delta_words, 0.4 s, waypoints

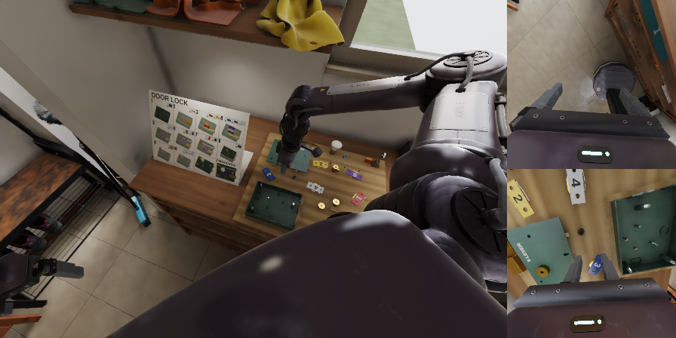R 124 596 418, -1 100 -1, -47 -1 -88, 35. L -409 434 13, 0 100 0, 86 0 50, 110. Base. Head -30 56. Camera 699, 0 83 56, 100 0 0

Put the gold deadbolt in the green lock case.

R right 76 down 20 away 127 ccw 7 L right 0 B500500500 E500500
